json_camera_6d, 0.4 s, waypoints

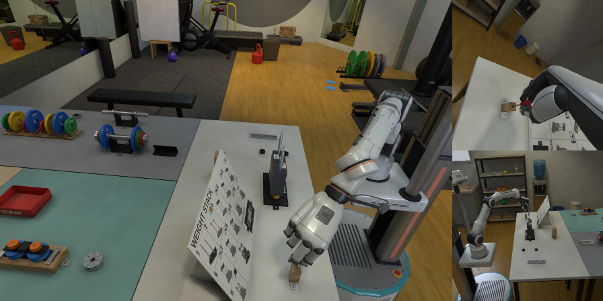R 214 296 788, -24 71 66, -58 44 -69, 10, tips 21 50 176, 34 78 178, 8 85 177, -14 58 84, -30 58 76. Base. Camera 807, 3 -83 -56
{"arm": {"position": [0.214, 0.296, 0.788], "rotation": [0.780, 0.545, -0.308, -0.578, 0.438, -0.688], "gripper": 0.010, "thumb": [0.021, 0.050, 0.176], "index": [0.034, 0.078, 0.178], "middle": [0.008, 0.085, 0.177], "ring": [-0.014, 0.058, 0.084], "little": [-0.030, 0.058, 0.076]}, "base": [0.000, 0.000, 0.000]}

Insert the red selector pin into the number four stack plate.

{"arm": {"position": [0.215, 0.270, 0.769], "rotation": [0.780, 0.546, -0.307, -0.578, 0.439, -0.687], "gripper": 0.000, "thumb": [0.023, 0.071, 0.169], "index": [0.031, 0.066, 0.174], "middle": [0.008, 0.074, 0.173], "ring": [-0.014, 0.060, 0.079], "little": [-0.031, 0.059, 0.072]}, "base": [0.000, 0.000, 0.000]}
